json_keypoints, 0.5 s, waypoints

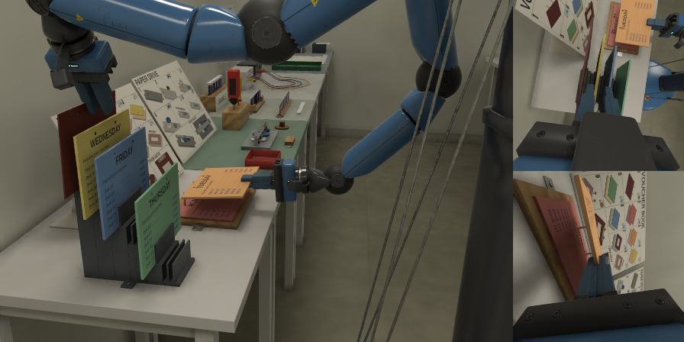R 404 -264 75, 97 -21 -9, 9 -2 100, 4. L 664 24 333, -10 -50 -86, -98 21 0, 16. Base. Camera 415 933 533, -3 -94 -34, -100 3 0
{"right": {"points": [286.9, -238.7, 86.5, 402.7, -263.3, 63.3, 404.9, -263.9, 87.6]}, "left": {"points": [676.1, 84.3, 435.9, 645.8, 27.8, 332.8, 681.5, 20.1, 333.0]}, "base": [0.0, 0.0, 0.000]}

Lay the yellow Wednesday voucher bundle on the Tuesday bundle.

{"right": {"points": [311.8, -245.8, 78.2, 427.8, -270.6, 57.0, 429.6, -271.0, 77.4]}, "left": {"points": [672.9, 66.3, 403.4, 642.6, 9.8, 300.3, 678.2, 2.1, 300.5]}}
